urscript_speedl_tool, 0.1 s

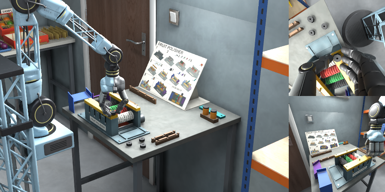R -150 962 2046, -1 100 0, -99 -1 -12, 25, tips 0 -24 176, 30 21 178, 0 25 178, -30 21 178. Base. Camera 1104, 0 40 92, 100 0 0

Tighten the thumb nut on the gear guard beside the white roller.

speedl(in_tool([0.000, 0.000, 0.000, 0.00, -0.01, 1.15]), a=5)
rq_move(213)
set_thumb([0.000, 0.000, 0.000])
set_index([0.000, -0.012, 0.000])
set_middle([0.000, 0.000, 0.000])
set_ring([0.000, -0.012, 0.000])
set_base([0.000, 0.000, 0.00])
